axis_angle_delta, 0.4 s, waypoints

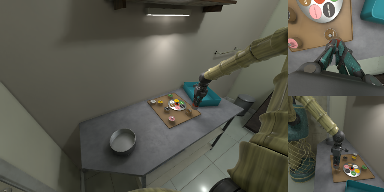R 610 -706 150, 1 0 -100, -41 -91 0, 9. Base. Camera 131 -47 719, 76 -30 -58, -37 -93 -1

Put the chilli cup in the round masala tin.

position: -0.9 15.3 1.2; rotation: -0.13 0.99 0.01 0.4; gripper: 0.0
base: 0.0 0.0 0.0
